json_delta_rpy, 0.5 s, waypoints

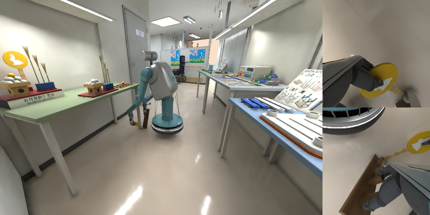R 416 -138 252, 19 -71 -68, -1 69 -72, 75, tips 14 2 125, 21 93 127, 3 91 127. L 452 187 202, -3 -67 -74, 20 -73 66, 3, tips 17 -38 124, 21 -57 125, 4 -55 124. Base. Camera -451 1457 1036, 33 -87 -37, -94 -34 -1

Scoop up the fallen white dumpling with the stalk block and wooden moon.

{"right": {"position": {"x": 0.0, "y": 0.3, "z": 0.6}, "rotation": {"roll": 0.4, "pitch": -0.7, "yaw": 0.5}, "grip": 0.63, "thumb": {"thumb_x": 0.8, "thumb_y": 28.2, "thumb_z": -0.9}, "index": {"index_x": -2.0, "index_y": -13.6, "index_z": 0.9}, "middle": {"middle_x": 1.7, "middle_y": -15.9, "middle_z": -1.7}}, "left": {"position": {"x": 0.0, "y": -2.6, "z": 3.1}, "rotation": {"roll": 0.0, "pitch": 0.1, "yaw": 0.1}, "grip": 0.00, "thumb": {"thumb_x": -1.6, "thumb_y": -21.2, "thumb_z": -9.0}, "index": {"index_x": -0.7, "index_y": 13.6, "index_z": -5.0}, "middle": {"middle_x": -0.3, "middle_y": 7.4, "middle_z": -3.4}}, "base": {"forward": -0.5, "left": 0.3, "turn_left": 0.0}}
